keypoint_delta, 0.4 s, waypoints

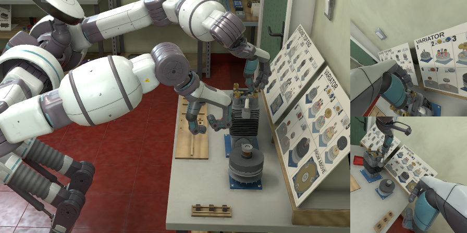R 86 610 985, 0 100 0, 96 0 29, 9, tips 24 37 133, 26 79 135, 9 54 93. L 263 632 1323, 4 100 3, -77 5 -64, 18, tips 22 -39 153, 34 -77 155, 9 -77 155. Base. Camera 896, -1 49 87, 100 1 0

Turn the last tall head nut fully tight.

R500500500496500498504500501t500500500i500500500m500500500 L502522500497501500497501500t500499500i500500500m500501499 B500500500
